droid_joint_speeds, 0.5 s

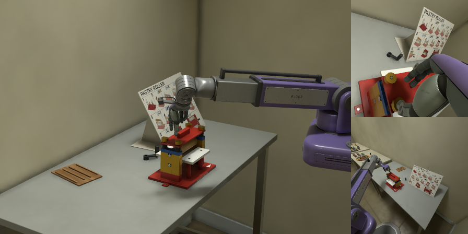R joints -34 97 135 -37 -98 89, 623 259 1082, 0 0 -100, 51 -86 0, 36, tips 15 22 122, 24 73 123, 7 73 123, -8 32 78, -18 32 70. Torso joints 712. Base. Camera -28 2099 1800, 31 -89 -32, -94 -34 1

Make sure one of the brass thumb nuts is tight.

[0.07, 0.02, -0.058, 0.09, 0.44, -0.65, 0.61, 0.000, 0.000, 0.000, 0.000, 0.000, 0.000, 0.000, 0.000, 0.000, 0.000, 0.000, 0.000, 0.000, 0.000, 0.000, 0.000, 0.000, 0.000, 0.000]
